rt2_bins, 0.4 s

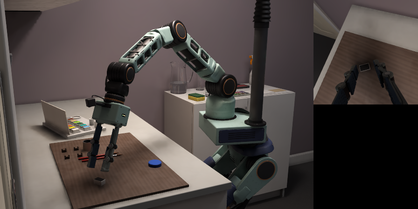R 567 479 71, 28 32 -91, 75 -66 0, 43. Base. Camera 534 1446 482, -14 -96 -24, -99 15 -1

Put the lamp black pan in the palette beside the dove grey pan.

0 127 134 123 127 128 129 176 128 128 128
